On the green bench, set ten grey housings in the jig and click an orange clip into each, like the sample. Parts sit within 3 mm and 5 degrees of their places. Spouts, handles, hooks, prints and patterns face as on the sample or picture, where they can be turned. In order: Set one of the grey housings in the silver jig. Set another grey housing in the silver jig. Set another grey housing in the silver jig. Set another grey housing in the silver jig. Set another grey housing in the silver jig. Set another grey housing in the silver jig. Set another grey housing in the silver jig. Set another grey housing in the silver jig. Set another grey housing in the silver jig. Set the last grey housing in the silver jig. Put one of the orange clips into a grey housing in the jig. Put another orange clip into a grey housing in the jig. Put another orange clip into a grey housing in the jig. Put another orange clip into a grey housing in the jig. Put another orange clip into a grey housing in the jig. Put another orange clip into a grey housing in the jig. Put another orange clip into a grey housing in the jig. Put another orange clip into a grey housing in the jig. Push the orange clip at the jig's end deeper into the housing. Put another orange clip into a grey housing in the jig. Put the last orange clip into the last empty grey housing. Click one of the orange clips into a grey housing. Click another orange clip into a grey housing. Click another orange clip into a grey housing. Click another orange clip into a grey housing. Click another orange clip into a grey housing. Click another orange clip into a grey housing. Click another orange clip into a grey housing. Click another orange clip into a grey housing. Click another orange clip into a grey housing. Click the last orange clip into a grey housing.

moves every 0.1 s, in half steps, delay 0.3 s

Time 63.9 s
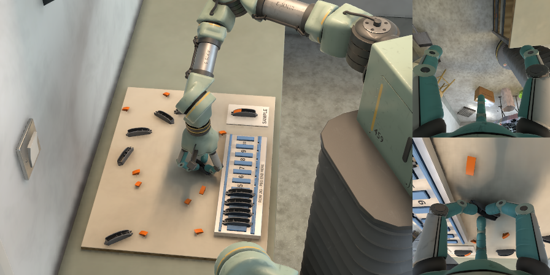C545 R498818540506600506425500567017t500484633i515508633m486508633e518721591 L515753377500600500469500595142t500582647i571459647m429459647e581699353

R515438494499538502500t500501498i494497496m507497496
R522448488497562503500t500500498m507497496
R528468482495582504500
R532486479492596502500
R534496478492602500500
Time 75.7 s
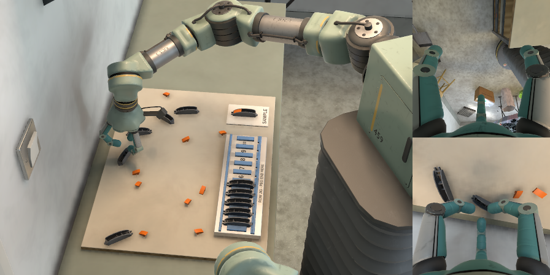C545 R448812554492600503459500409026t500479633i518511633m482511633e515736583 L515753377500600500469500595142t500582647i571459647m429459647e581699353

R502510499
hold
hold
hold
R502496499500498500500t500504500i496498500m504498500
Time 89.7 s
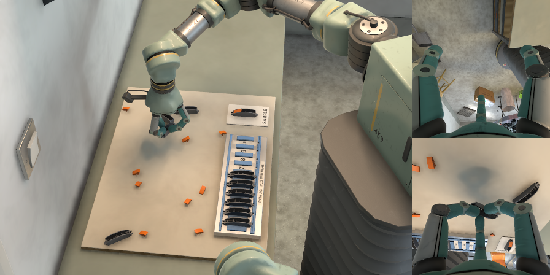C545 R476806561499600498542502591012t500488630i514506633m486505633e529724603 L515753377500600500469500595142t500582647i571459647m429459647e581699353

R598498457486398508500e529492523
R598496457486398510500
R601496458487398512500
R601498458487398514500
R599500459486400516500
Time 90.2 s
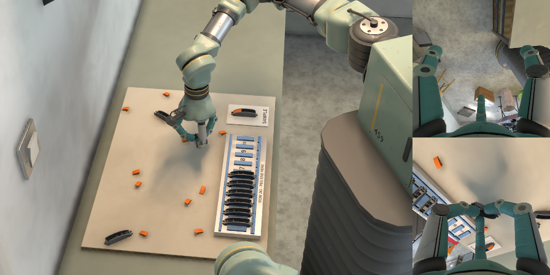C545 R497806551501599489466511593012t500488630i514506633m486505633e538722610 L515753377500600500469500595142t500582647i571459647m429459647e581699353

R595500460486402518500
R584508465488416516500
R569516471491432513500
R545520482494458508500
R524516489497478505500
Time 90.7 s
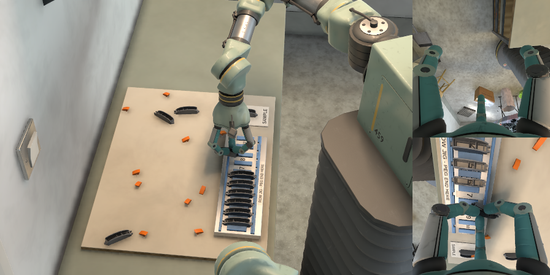C545 R518807542502598480410510542012t500488630i514506633m486505633e544723614 L515753377500600500469500595142t500582647i571459647m429459647e581699353

R510510497498492501500
hold
hold
hold
hold
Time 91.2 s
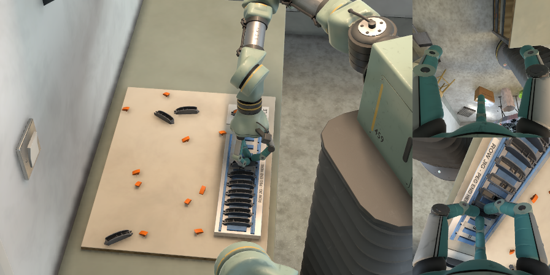C545 R528810537503597476401505510012t500488630i514506633m486505633e544725613 L515753377500600500469500595142t500582647i571459647m429459647e581699353

hold
R500498500
hold
hold
hold
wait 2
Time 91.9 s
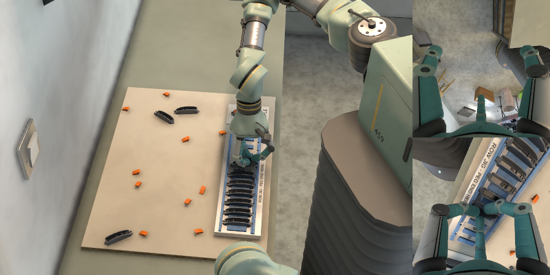C545 R528810537503597476401506510012t500488630i514506633m486505633e544725614 L515753377500600500469500595142t500582647i571459647m429459647e581699353

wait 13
R500498500501500502500
R500500500505500509500
R498502501508502514500
R499504498511502516500
R499506498508502512500
R499506498
R502506499
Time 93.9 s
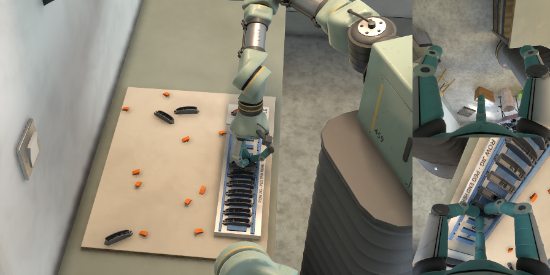C545 R527811538498598479401500511012t500488630i514506633m486505633e543725613 L515753377500600500469500595142t500582647i571459647m429459647e581699353

R501504502502500501500
R501504502504500501500
R500504500511500501500e469500479
R503504497518500504500
R503502495524500506500
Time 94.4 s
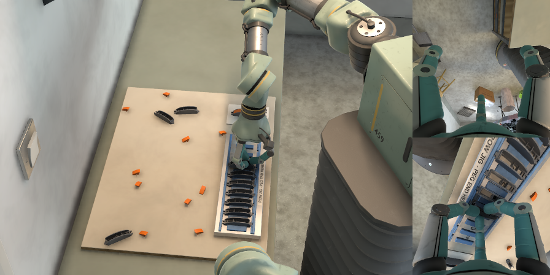C545 R526813538494598482401496511012t500488630i514505633m486505633e541726612 L515753377500600500469500595142t500582647i571459647m429459647e581699353

R505502495524502506500
hold
R503500497
R502498499502500501500
hold
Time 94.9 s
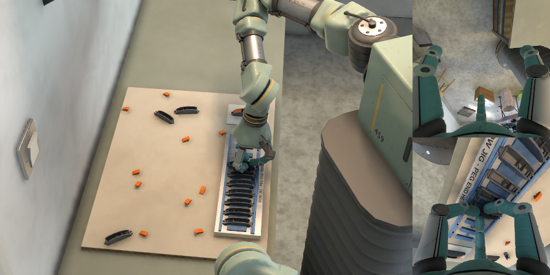C545 R526814537491599496401491511012t500488630i515505633m486505633e533728606 L515753377500600500469500595142t500582647i571459647m429459647e581699353

hold
hold
hold
hold
hold
hold
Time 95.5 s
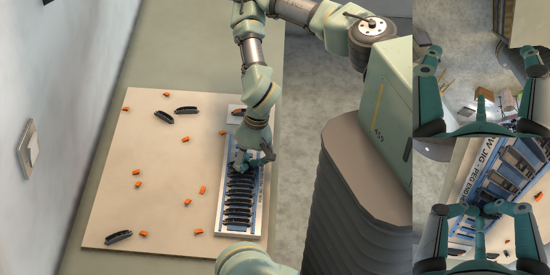C545 R526814537490599498401491511012t500488630i514505633m486505633e530728603 L515753377500600500469500595142t500582647i571459647m429459647e581699353

hold
R502492501
R502486501498500499500
R502482501489500497500
R503482503480498495500
R504488505476498494500
R502492506476500496500
hold
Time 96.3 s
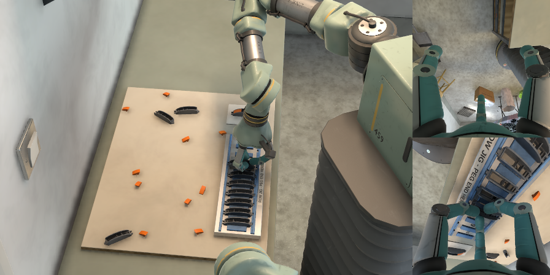C545 R526812537491599494401492511012t500488630i514505633m486505633e532727605 L515753377500600500469500595142t500582647i571459647m429459647e581699353

R501498502491500498500
hold
R502498499
hold
hold
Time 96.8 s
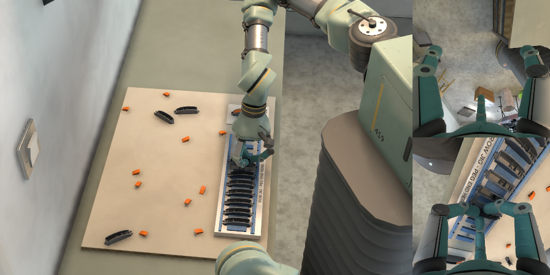C545 R526811538494598481401496511012t500488630i514505633m486505633e541725612 L515752377500600500469500595142t500582647i571459647m429459647e581699353

hold
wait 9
R504500499500498494500
R504500499499498490500
R504502499499498488500
R504502499499498490500
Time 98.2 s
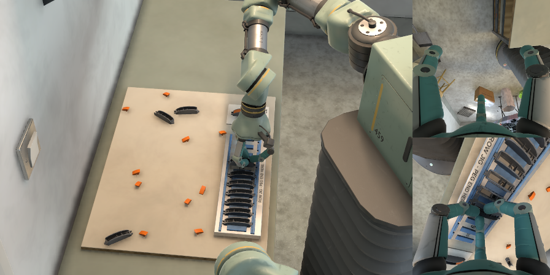C545 R527811538494598481401496511012t500488630i514505633m486505633e542725612 L515753377500600500469500595142t500582647i571459647m429459647e581699353

R504504501
R504504501
R502504501
R501504502502502501500
R500504500511502503500
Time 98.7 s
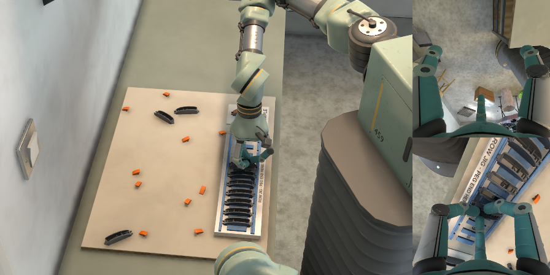C545 R527812537502598481400503509012t500488630i514505633m486505633e540725611 L515753377500600500469500595142t500582647i571459647m429459647e581699353

R501504498520502505500
R504502493524500506500
R502502493522500506500
R503500495516500504500
hold
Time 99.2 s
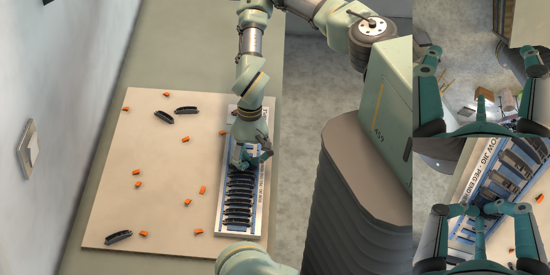C545 R527813538500599486401502510012t500488630i515505633m486505633e537726609 L515752377500600500469500595142t500582647i571459647m429459647e581699353

hold
hold
hold
hold
hold
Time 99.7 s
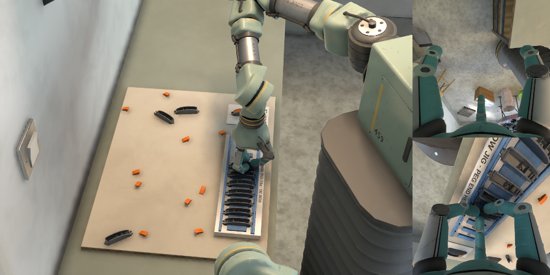C545 R527814537498600497401498511012t500488630i514505632m486505633e531727604 L515753377500600500469500595142t500582647i571459647m429459647e581699353

R504500499
hold
hold
Ri493499497
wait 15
Rt500498500i495500497m505500497
Rt500495502i499503499m501503499
Rt500492502i503505500m497505500
Rt500493502i504505501m497505500
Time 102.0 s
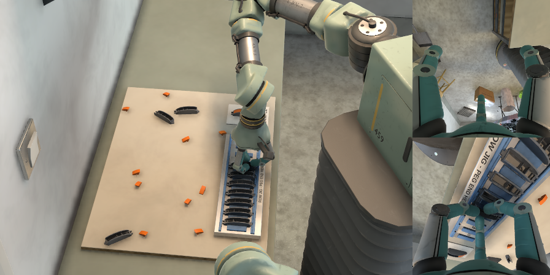C545 R527814537498600497401498510012t500488630i514505632m486505633e531728604 L515753377500600500469500595142t500582647i571459647m429459647e581699353

Ri505504501m496505500
Ri505503501m498502500
hold
Ri504503502
Ri504502502
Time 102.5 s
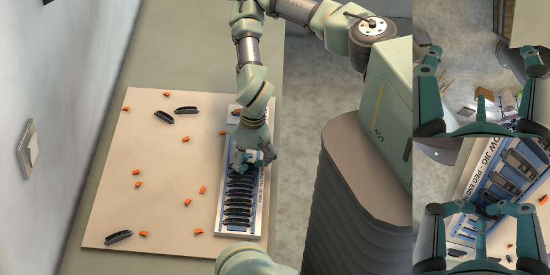C545 R527814537498600497401498510024t500480633i516510632m482510633e531728604 L515753377500600500469500595142t500582647i571459647m429459647e581699353

R502498499
R500492500
R499484502i504501503
R484472517500506500500
R464466535500512500500i500500501
R434470563498522501500i498499499
R411482584498530501500i497499499
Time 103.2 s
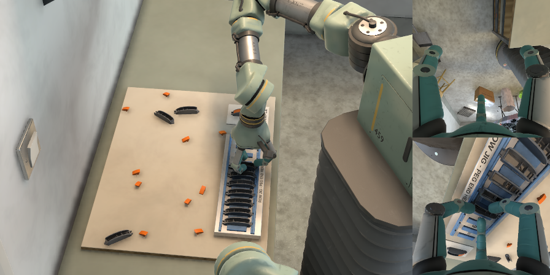C545 R527813537498600497401498510028t500479633i520512633m482511633e531727604 L515753377500600500469500595142t500582647i571459647m429459647e581699353

R392490600496536501500i498499499
R386496606496538501500
R384496606496538501500
R384498606496538501500
R384498606496538501500
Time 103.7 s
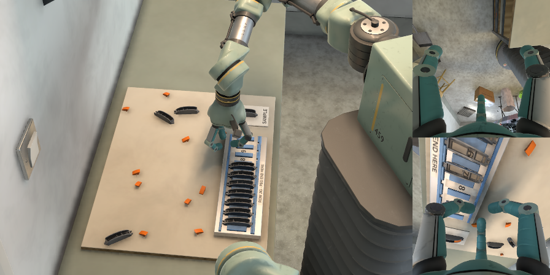C545 R510808553497600495404499529026t500479633i519511633m482511633e541722612 L515752377500600500469500595142t500582647i571459647m429459647e581699353

R386498606499538502500
R399506594499534502500e466496480
R418514578499528502500e462502475
R447518550499518502500
R472516528
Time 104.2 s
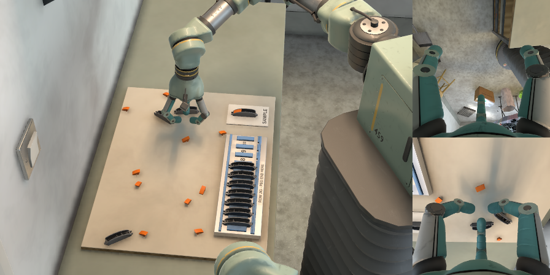C545 R484809576496600493417500555026t500479633i519511633m482511633e544722614 L515753377500600500469500595142t500582647i571459647m429459647e581699353

hold
R501502502
hold
hold
hold
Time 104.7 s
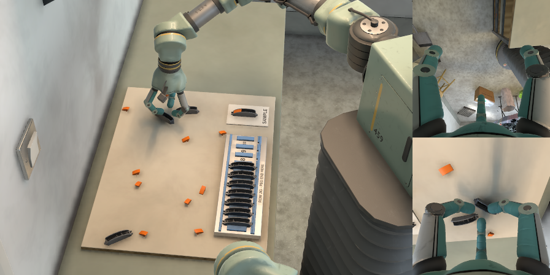C545 R475812585494600493423500564026t500479633i519511633m482511633e539722610 L515753377500600500469500595142t500582647i571459647m429459647e581699353

R501496498500502500500
hold
R501504498
R501514498502500499500
R504522499502498499500
R502522499
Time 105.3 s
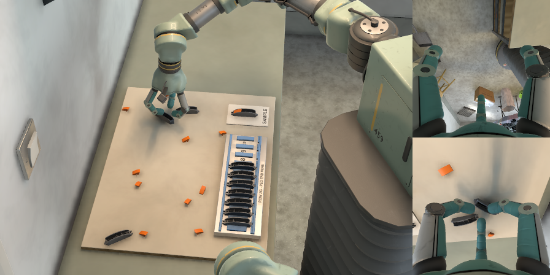C545 R475812585494600493423500564026t500479633i519511633m482511633e539722610 L515753377500600500469500595142t500582647i571459647m429459647e581699353

R502516499
R502510499
R504504499
hold
hold
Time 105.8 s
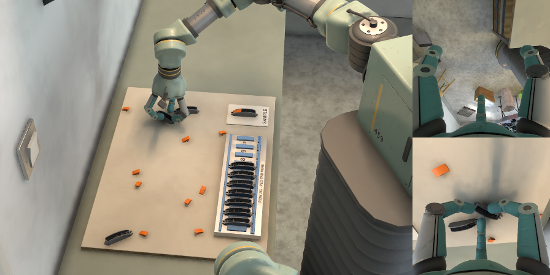C545 R475817585494600494423500564026t500479633i519511633m482511633e537724609 L515753377500600500469500595142t500582647i571459647m429459647e581699353

hold
hold
hold
R501494498
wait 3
Rt500502500i497498500m502498500
Rt500510500i495497500m504497500
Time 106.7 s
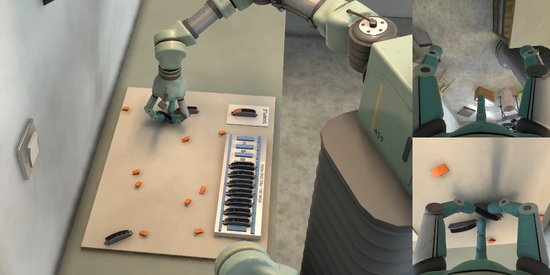C545 R475817585494600494423500564026t500479633i519511633m482511633e537724609 L515753377500600500469500595142t500582647i571459647m429459647e581699353

Rt500505500
R504494499t500504500i495497500m504498500
R504480499t500503500i495497500m505498500
R509464495498498501500t500499500i499499499m501500500
R524444483498492499500t500501498i496499496m504498497
R547436467496486499500t500501497i494498495m505497495
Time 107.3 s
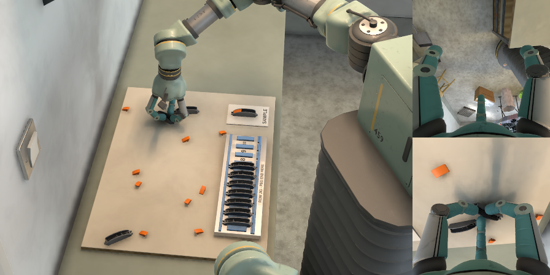C545 R475817585494600494423500564015t500486633i514508634m485508633e537724609 L515753377500600500469500595142t500582647i571459647m429459647e581699353

R578448444494478500500
R601468429491470498500
R618488416489464499500t500501500
R621494411489462499500
R623498411490462501500
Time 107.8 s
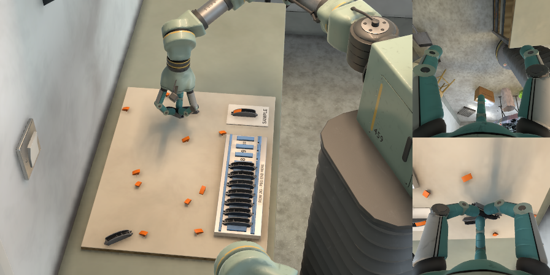C545 R483807578495599490417501556013t500488630i514506632m485506632e543721613 L515753377500600500469500595142t500582647i571459647m429459647e581699353

R623498411488462501500
R623498411488462501500
R620500414488464501500
R604508426490470501500
R583516440490476501500
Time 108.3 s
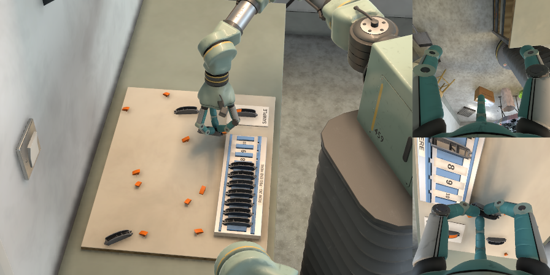C545 R509806559499598482405504530012t500488630i514506632m485506632e553721618 L515753377500600500469500595142t500582647i571459647m429459647e581699353

R554520462494484500500
R530518479
hold
R504504499
hold
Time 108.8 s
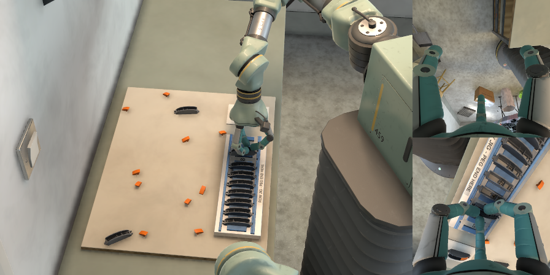C545 R528809545502597476401505511012t500488630i514506632m485506632e553722618 L515753377500600500469500595142t500582647i571459647m429459647e581699353

hold
hold
hold
hold
R500498500
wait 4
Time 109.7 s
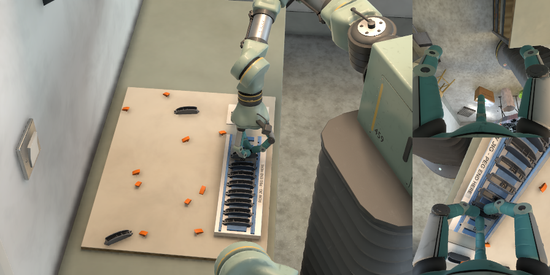C545 R528810545502597475401505511012t500488630i514506632m485506632e552723618 L515753377500600500469500595142t500582647i571459647m429459647e581699353

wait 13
R504500499502500508500
R504502499504498514500
R506504498504498515500
R504504499503500512500
R504504499
R500504500
R500504500502500501500
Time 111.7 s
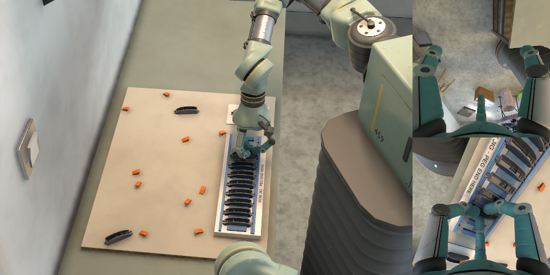C545 R528811545496597477400498510012t500488630i514506632m485506632e552723618 L515753377500600500469500595142t500582647i571459647m429459647e581699353

R498504501504500501500
R502504499511500501500
R503504497518500504500e454506475
R505502495524500506500
R502502493524500506500
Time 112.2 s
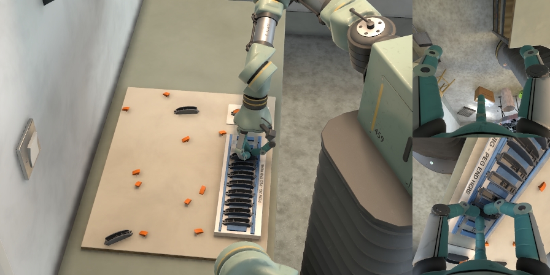C545 R528813545494598479401496510012t500488630i514506632m485506632e551724617 L515753377500600500469500595142t500582647i571459647m429459647e581699353

hold
R501498498509500502500
R504498499502500501500
hold
hold
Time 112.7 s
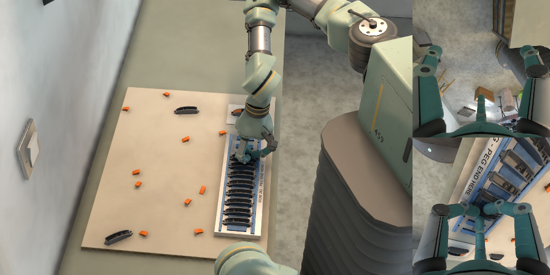C545 R528814544491599493401492509012t500488630i514505632m485505632e541725612 L515753377500600500469500595142t500582647i571459647m429459647e581699353

hold
hold
hold
hold
hold
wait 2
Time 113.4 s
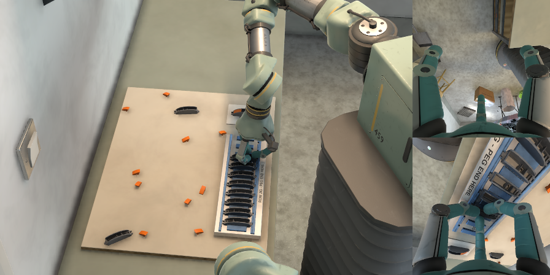C545 R528814544491599494401491509012t500488630i514505632m485505632e540726611 L515753377500600500469500595142t500582647i571459647m429459647e581699353

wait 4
Rt500498501i497501498m503501499
Rt500494502i501503499m500503500
Rt500491502i504505500m497505501
hold
Rm497503501
hold
hold
hold
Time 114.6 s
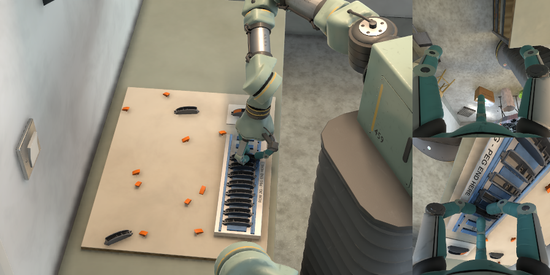C545 R528814544491599494401491509023t500480632i517510632m483510633e540726611 L515753377500600500469500595142t500582647i571459647m429459647e581699353

hold
R502496499
R501490502500502500500i501501501
R499480502500506500500
R491472511498520499500
R481466522497540497500
R467474540494566493500
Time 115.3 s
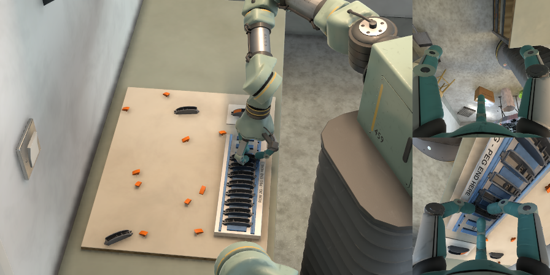C545 R528813544491599494401492509025t500479632i518510632m482510633e540726611 L515753377500600500469500595142t500582647i571459647m429459647e581699353

R458482551492588492500
R450492559491602490500
R446496560491608490500i500499500
R446498562493608489500
R446498560493608489500
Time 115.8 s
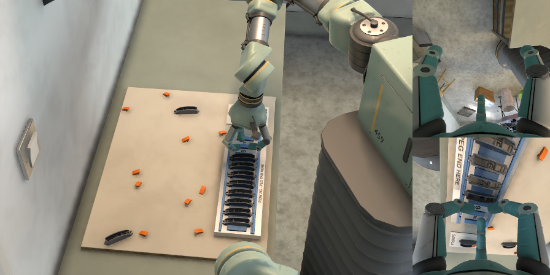C545 R523808550492600494410496543026t500479632i518511633m482510633e548723616 L515753377500600500469500595142t500582647i571459647m429459647e581699353

R446496562493608489500
R446496562493610489500
R446496562495608491500
R446498560495608489500
R446498560495608489500
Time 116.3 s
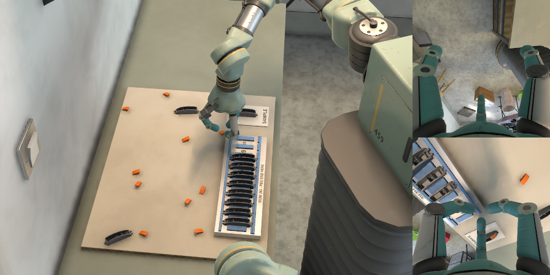C545 R510808565495600493478506597026t500479632i518510633m482510633e554721619 L515753377500600500469500595142t500582647i571459647m429459647e581699353

R446498560497610488500
R446496560497608488500
R446496560499608488500
R446496560499608488500
R448500560499606488500e467500486
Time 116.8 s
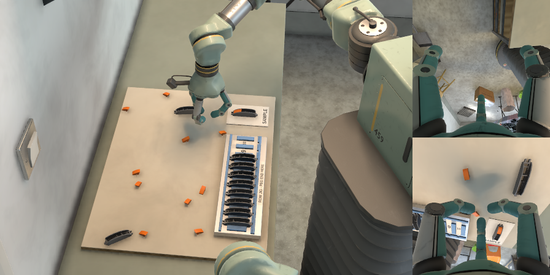C545 R499808577498600492550509586026t500479632i518510633m482510633e554721619 L515753377500600500469500595142t500582647i571459647m429459647e581699353

R456508551499592490500e464500483
R463514541500572494500
R480518524501546496500
R491516513501524498500
hold
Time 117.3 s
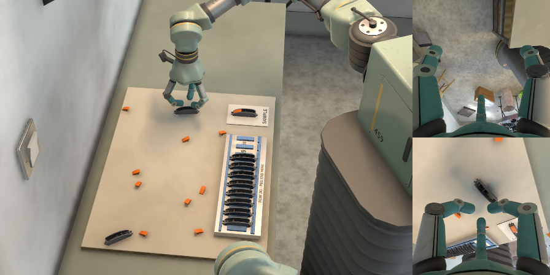C545 R487809590500600491597502524026t500479632i518510633m482510633e549721616 L515752377500600500469500595142t500582647i571459647m429459647e581699353

R502502499
R502498499501500502500
hold
hold
R503506497
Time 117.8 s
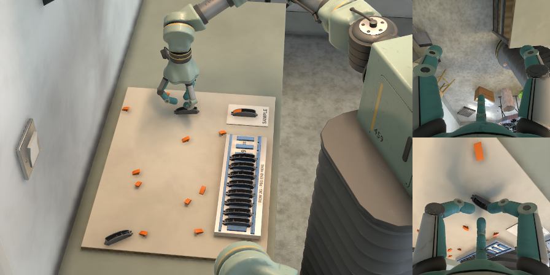C545 R484812594501600491600500503026t500479632i518510633m482510633e546722615 L515753377500600500469500595142t500582647i571459647m429459647e581699353

R503516497
R503524497
R502522499
R502516499
R504510499
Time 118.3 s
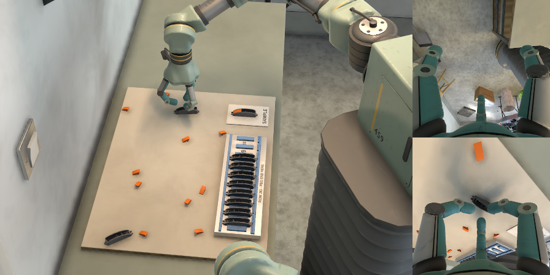C545 R484814594500600491600500503026t500479632i518510633m482510633e545723615 L515752377500600500469500595142t500582647i571459647m429459647e581699353

hold
hold
hold
hold
hold
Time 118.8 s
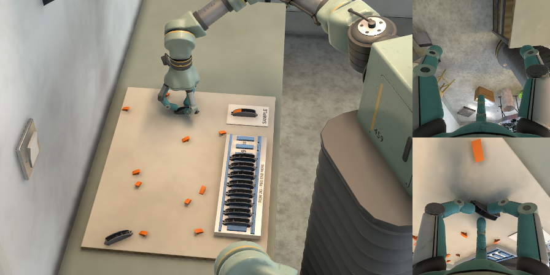C545 R484818594500600491600500503026t500479632i518510633m482510633e544724614 L515753377500600500469500595142t500582647i571459647m429459647e581699353

hold
R503494497
hold
hold
R502496499
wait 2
Rt500505500i495498500m505497500
R502498499500498500500
Ri495498500
R502494499t500504500i495497499m505497499
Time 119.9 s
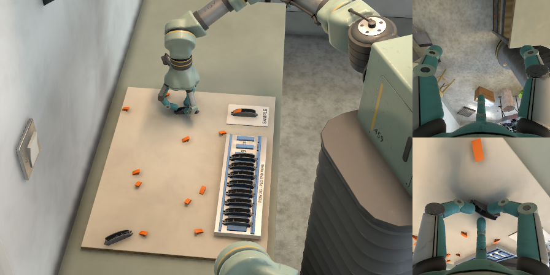C545 R484817594500600491600500503026t500479632i518510633m482510633e544724614 L515753377500600500469500595142t500582647i571459647m429459647e581699353

R503480497t500504500i499500499m501500499
R507462494t500504500m501500499
R523444477498502501500t500499499i497499498m503499498
R544436457496506499500t500500499i494497497m506497497
R572448429491508498500t500501498i493496496m507497496
